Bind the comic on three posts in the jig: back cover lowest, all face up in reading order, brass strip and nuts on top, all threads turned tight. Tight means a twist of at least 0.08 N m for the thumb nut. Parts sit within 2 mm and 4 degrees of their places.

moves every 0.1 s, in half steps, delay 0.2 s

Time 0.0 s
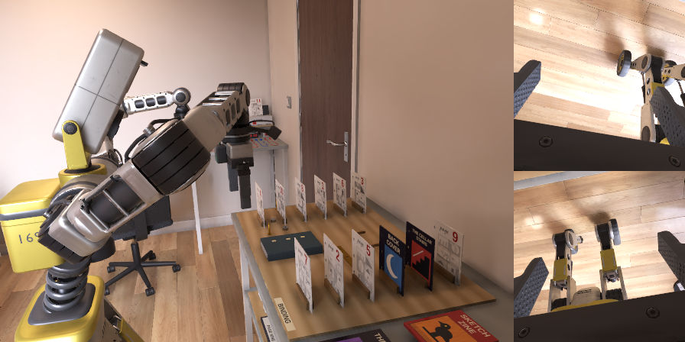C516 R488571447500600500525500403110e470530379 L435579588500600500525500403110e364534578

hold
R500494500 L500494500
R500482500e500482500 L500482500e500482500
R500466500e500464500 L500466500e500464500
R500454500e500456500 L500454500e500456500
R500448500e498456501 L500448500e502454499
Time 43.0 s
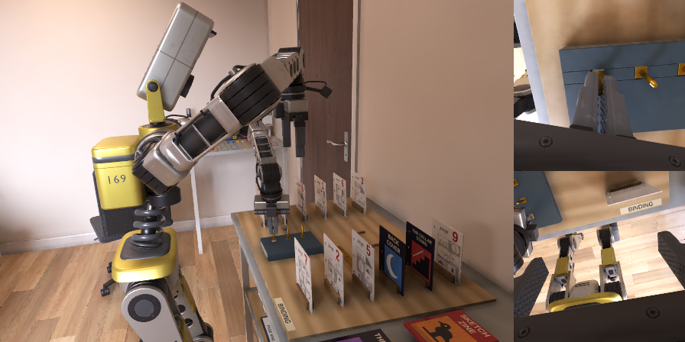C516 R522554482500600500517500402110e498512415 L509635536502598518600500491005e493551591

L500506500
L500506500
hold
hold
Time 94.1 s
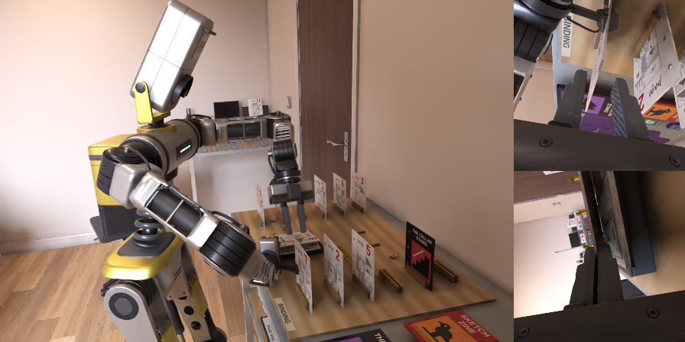C516 R511635514524515596504599484001e484581408 L522607474508591459598500519026e518553568

L511534488499502503500
L507530493
L503522498
L500512500
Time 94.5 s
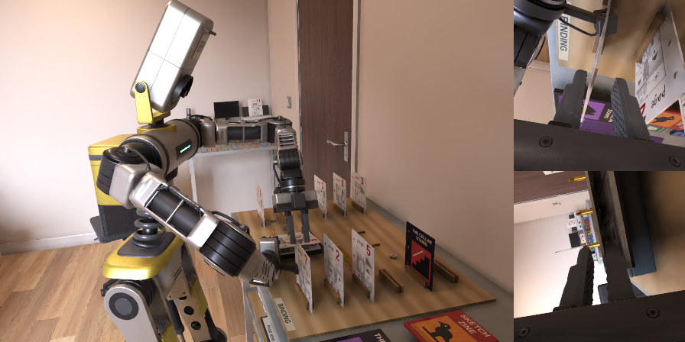C516 R511635514524515596504599484013e484581408 L524615471506591458598502519026e518557565

hold
hold
L500500500500500500474
hold
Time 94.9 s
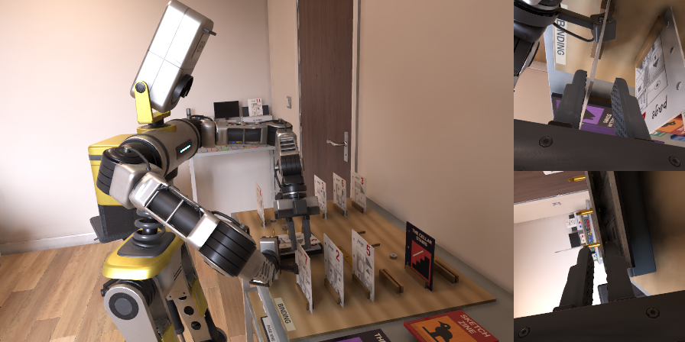C516 R511635514524515596504599484013e484581408 L524617471506591458598502519026e518558565

hold
hold
R501500497 L500496500
R500498486 L500480500
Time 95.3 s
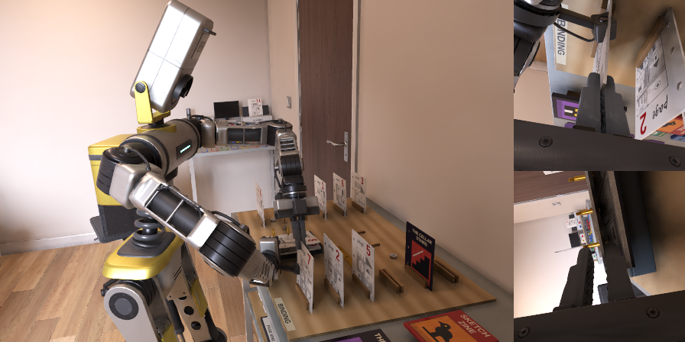C516 R511635514524515596504599484013e484581408 L524617471506591458598502519001e518558565

R501494473 L499458503
R499490464501500494500 L499436516
R498486462502500489500 L494422531
R497480471502502482500 L491418547498500501500
